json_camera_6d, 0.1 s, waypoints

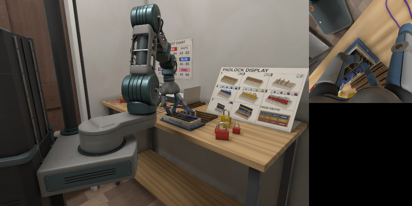R 91 41 959, 8 98 19, 77 -18 61, 12, tips 0 -15 158, 123 0 139, 0 15 158, -123 0 138. Base. Camera 1146, -4 -97 -24
{"arm": {"position": [0.091, 0.041, 0.959], "rotation": [-0.631, -0.092, 0.770, 0.771, -0.183, 0.610], "gripper": 0.012, "thumb": [0.000, -0.015, 0.158], "index": [0.123, 0.000, 0.139], "middle": [0.000, 0.015, 0.158], "ring": [-0.123, 0.000, 0.138]}, "base": [0.000, 0.000, 0.000]}

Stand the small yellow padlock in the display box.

{"arm": {"position": [0.091, 0.025, 0.954], "rotation": [-0.631, -0.080, 0.772, 0.770, -0.184, 0.611], "gripper": 0.012, "thumb": [0.000, -0.016, 0.158], "index": [0.123, 0.000, 0.139], "middle": [0.000, 0.015, 0.157], "ring": [-0.123, 0.000, 0.138]}, "base": [0.001, 0.000, 0.000]}
